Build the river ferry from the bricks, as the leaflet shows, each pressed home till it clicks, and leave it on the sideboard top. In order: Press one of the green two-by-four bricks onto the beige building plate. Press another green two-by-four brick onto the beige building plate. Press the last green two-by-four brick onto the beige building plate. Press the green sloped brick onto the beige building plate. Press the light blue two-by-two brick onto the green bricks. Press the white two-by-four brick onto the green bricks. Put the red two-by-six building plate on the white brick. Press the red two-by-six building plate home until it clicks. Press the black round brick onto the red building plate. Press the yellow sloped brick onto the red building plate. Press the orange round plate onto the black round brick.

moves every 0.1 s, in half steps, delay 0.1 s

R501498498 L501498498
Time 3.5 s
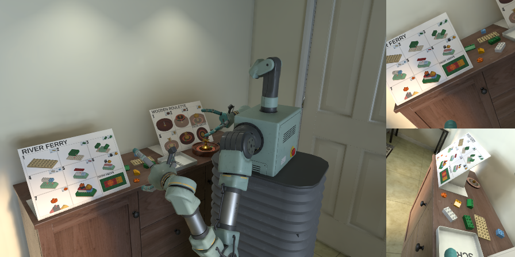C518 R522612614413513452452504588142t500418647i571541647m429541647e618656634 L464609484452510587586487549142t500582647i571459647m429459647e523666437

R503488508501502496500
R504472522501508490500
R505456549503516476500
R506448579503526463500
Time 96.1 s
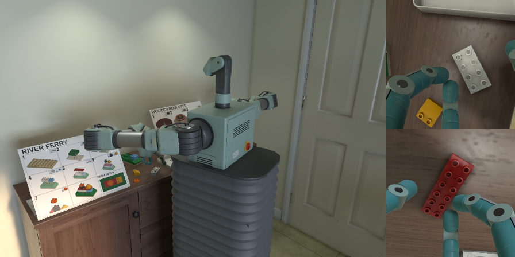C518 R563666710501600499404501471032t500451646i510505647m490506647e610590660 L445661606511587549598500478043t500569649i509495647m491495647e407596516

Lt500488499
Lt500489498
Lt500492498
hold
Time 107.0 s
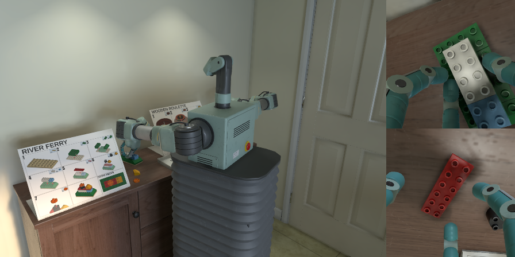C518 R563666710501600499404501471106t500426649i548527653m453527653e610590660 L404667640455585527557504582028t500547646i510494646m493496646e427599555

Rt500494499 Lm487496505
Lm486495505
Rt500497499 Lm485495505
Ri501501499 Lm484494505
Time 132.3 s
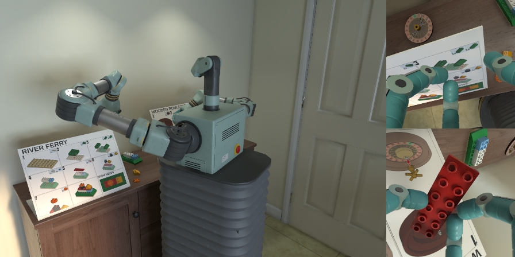C518 R469629673429567479437426477023t500466635i514508630m496507632e575602661 L399597575465587536561492579031t500548647i510494646m491495647e400554487

R424458449489476515500e421516520
R427454449489476515500e423508518
R430452449488476513500e421504517
R433450449489478512500e420498516
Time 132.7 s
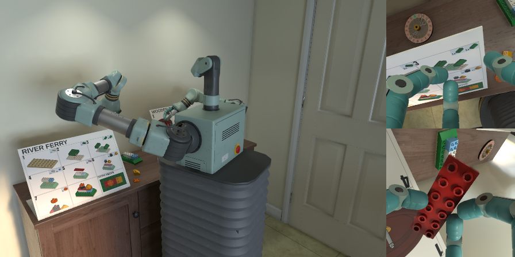C518 R457622665428559465447419474023t500466635i514508630m496507632e563604664 L399597575465587536561492579031t500548647i510494646m491495647e400554487

R436448449489478512500e423494513
R441448448489480509500e424488511
R446450450490480507500e430486508
R451452452490482507500e434486507
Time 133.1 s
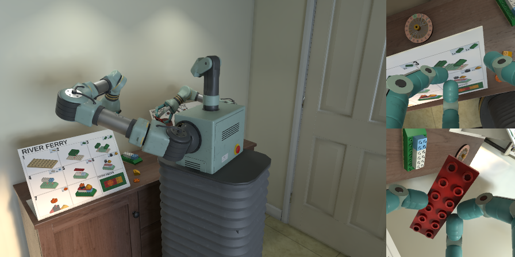C518 R446614657430552452455415473023t500466635i514508630m496507632e552603666 L399597575465587536561492579031t500548647i510494646m491495647e400554487

R456454454490482507500e438482505
R463456458492484506500
R467460462495486506500
R473464467496490504500e455484502
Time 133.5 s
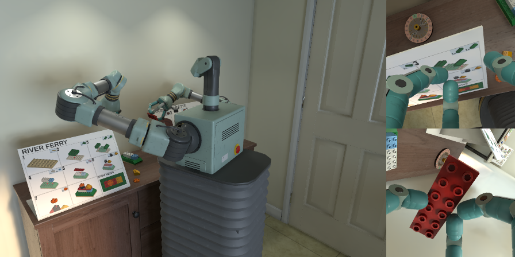C518 R439607650433547443461412473023t500466635i514508630m496507632e543600667 L399597575465587536561492579031t500548647i510494646m491495647e400554487

R478470471494492503500e465488500
R484474477496494502500e470490500
R488482483497494503500e476492499
R494488489499496501500
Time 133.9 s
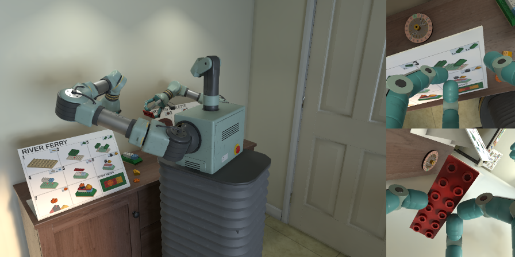C518 R435602645435545438464411474023t500466635i514508630m496507632e539598667 L399597575465587536561492579031t500548647i510494646m491495647e400554487

hold
hold
hold
R501498496
R493508493503500497500
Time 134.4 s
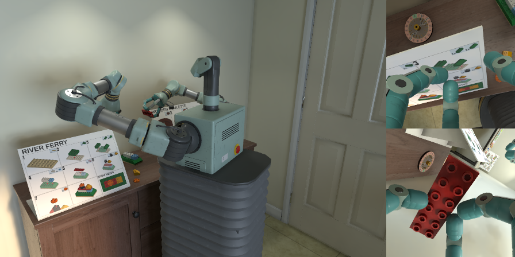C518 R435602645436544437464410474023t500466635i514508630m496507632e538597667 L399597575465587536561492579031t500548647i510494646m491495647e400554487

R481526488507496493500
R461552480515494487500
R445578471522490479500
R434604463533488470500
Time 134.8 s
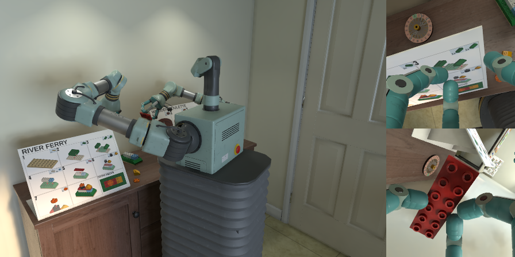C518 R430609643440552438460415467023t500466635i514508630m496507632e532598667 L399597575465587536561492579031t500548647i510494646m491495647e400554487

R428622455541484462500
R429630453551484457500
R435632456558484453500
R443624464563486450500
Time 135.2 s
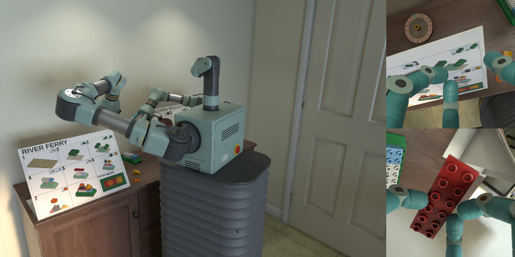C518 R419631636460577450447436444023t500466635i514508630m496507632e512595662 L398597575465587536561492579031t500548647i510494646m491495647e400554487

R452610475566486449500
R460590490565488454500
R466568504564488458500
R472546515558490464500
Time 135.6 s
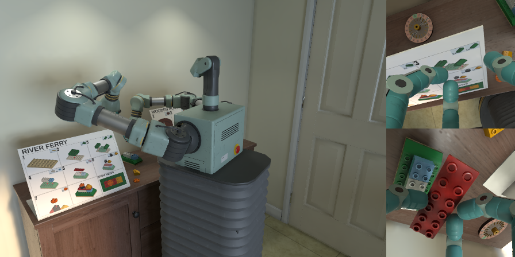C518 R412649634487597480440476424023t500466635i514508630m496507632e490588650 L398597575465587536561492579031t500548647i510494646m491495647e400554487

R477524519550492470500
R481506521539494476500
R485494519529494483500
R491490516519496488500
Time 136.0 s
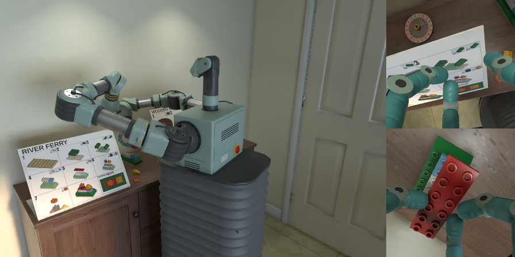C518 R408652639503600503442505419023t500466635i514508630m496507632e477584638 L398597575465587536561492579031t500548647i510494646m491495647e400554487

R496492510
R499494504506500497500
hold
hold
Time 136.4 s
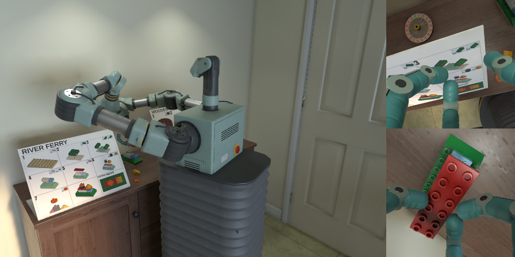C518 R407651640506599508443511419023t500466635i514508630m496507632e474583635 L398597575465587536561492579031t500548647i510494646m491495647e400554487

hold
hold
hold
R507498498
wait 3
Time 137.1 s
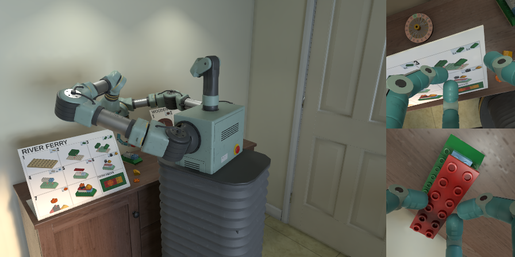C518 R408651640506599509443511419023t500466635i514508630m496507632e475583635 L398597575465587536561492579031t500548647i510494646m491495647e400554487

R504512501
R504528501
R506540500
R504540498
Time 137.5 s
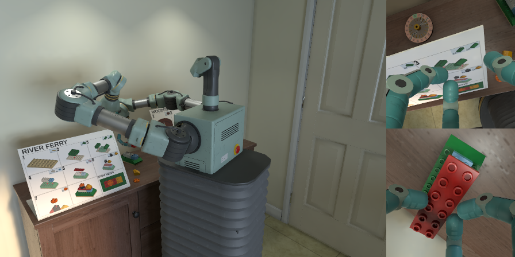C518 R408654640506599509443511419023t500466635i514508630m496507632e474585635 L398597575465587536561492579031t500548647i510494646m491495647e400554487

R504528498
hold
hold
hold
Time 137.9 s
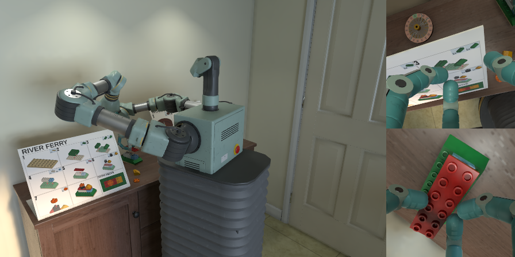C518 R408658640506599509443511419023t500466635i514508630m496507632e474587635 L398597575465587536561492579031t500548647i510494646m491495647e400554487

hold
R499504499501500499500
R496510499504500498500
R494520497
R499524499
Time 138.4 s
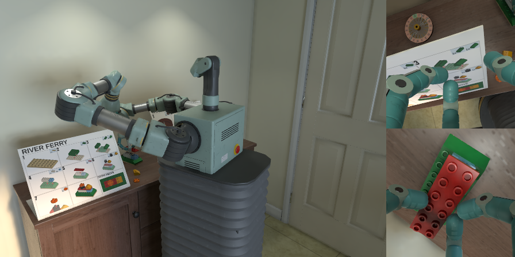C518 R407660640507599510443512419023t500466635i514508630m496507632e473588633 L398597575465587536561492579031t500548647i510494646m491495647e400554487

R501526499
R503522500
R504518498
R504514498
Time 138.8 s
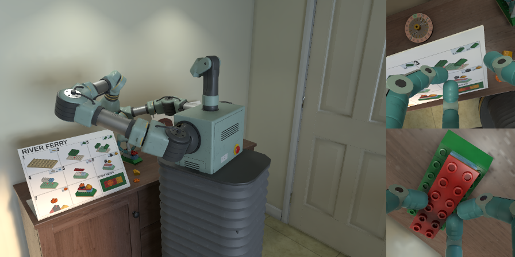C518 R407664640507599510443513419023t500466635i514508630m496507632e472591633 L398597575465587536561492579031t500548647i510494646m491495647e400554487

hold
hold
hold
hold
R504504498
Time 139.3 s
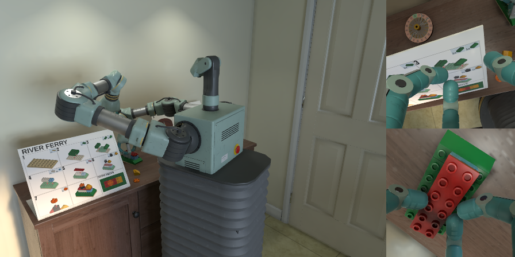C518 R407665640507599511443513419023t500466635i514508630m496507631e472592632 L398597575465587536561492579031t500548647i510494646m491495647e400554487

R504508498
R504514498
R504518498
R504520498
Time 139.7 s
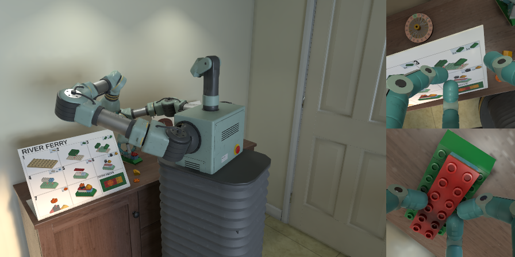C518 R407666640507599511443513419023t500465634i514508630m497507631e472592632 L399596575465587536561492579031t500548647i510494646m491495647e400554487

R503498500
hold
hold
R504496498
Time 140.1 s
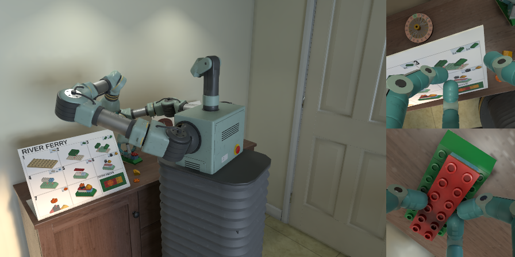C518 R406666640507599511443513419023t500466634i514508630m497508631e472592632 L398597575465587536561492579031t500548647i510494646m491495647e400554487

hold
hold
Rm501496498
R504496498t500504501i503502503m496499502
R504494498t500498508i513507511m482507511
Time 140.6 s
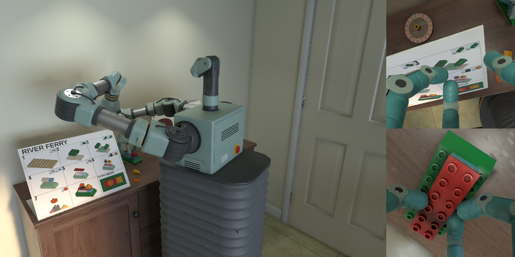C518 R407666640507599511443513419023t500466634i514508630m497508631e472592632 L398597575465587536561492579031t500548647i510494646m491495647e400554487

R504494498t500492511i521512515m469512514
R504492498t500490510i520511512m470513512
R503486500t500492505
R503468500t500497501
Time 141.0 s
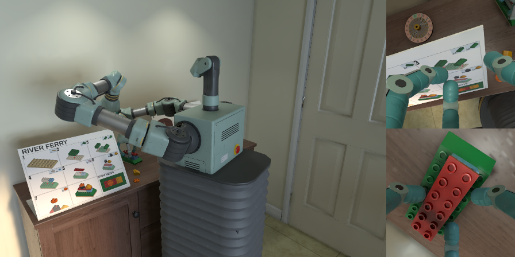C518 R407665640507599510443513419063t500458646i534520645m468519646e472591633 L398597575465587536561492579031t500548647i510494646m491495647e400554487

R503456497496500502500
R499452486482500511500i501501500
R493458475467500521500
R489476471460500528500
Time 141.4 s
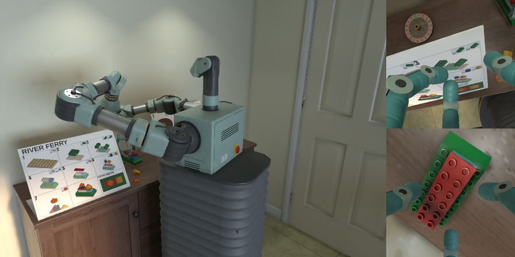C518 R406659639504600505443507418070t500456646i537521646m463522646e475588636 L398597575465587536561492579031t500548647i510494646m491495647e400554487

R490494472461498527500
R494502480472498518500
hold
R500498494
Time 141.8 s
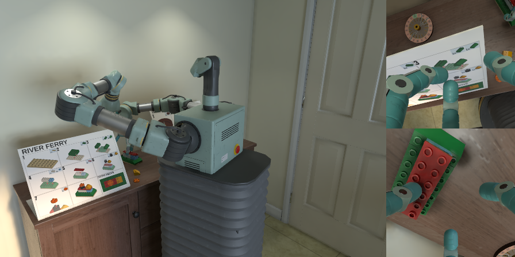C518 R404658635491599486444484419070t500456646i537522646m463522646e480592641 L398597575465587536561492579031t500548647i510494646m491495647e400554487

hold
hold
hold
R504498498
R503500497
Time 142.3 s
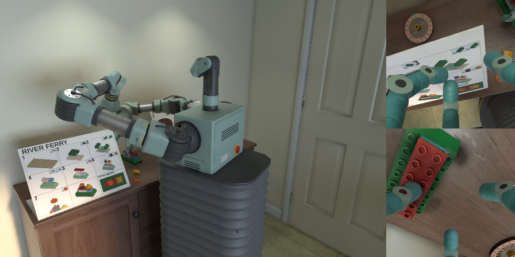C518 R404658634491598485444482419070t500456646i537522646m463522646e480592641 L398597575465587536561492579031t500548647i510494646m491495647e400554487

R501502496
R501506496
R500510497
R503512497
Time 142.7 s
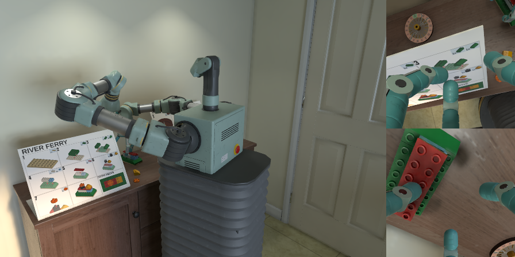C518 R403659634491598485444482419070t500456646i537522646m463522646e480593641 L398597575465587536561492579031t500548647i510494646m491495647e400554487

R503514497t500500501
R504516498
R503520497
R503526497499500501500
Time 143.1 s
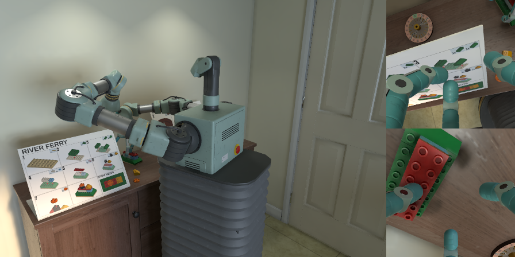C518 R403659634491599486444483419069t500458645i537522646m463522646e479593640 L399596575465587536561492579031t500548647i510494646m491495647e400554487

R503530497
R503534497t500497502
R501538496
R501542496t500495503
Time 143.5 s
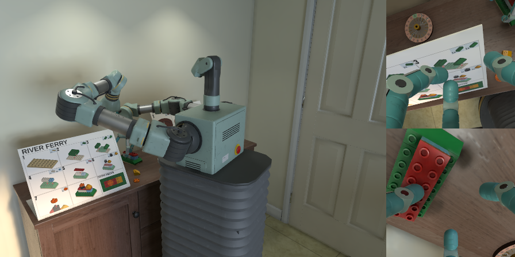C518 R404660634491599488443485419068t500459645i537522646m463522646e479593640 L399596574465586536561492579031t500548647i510494646m491495647e400554487

R501546496
R501546496t500494503
R501552496t500493503
R499500501500500500500t500492503
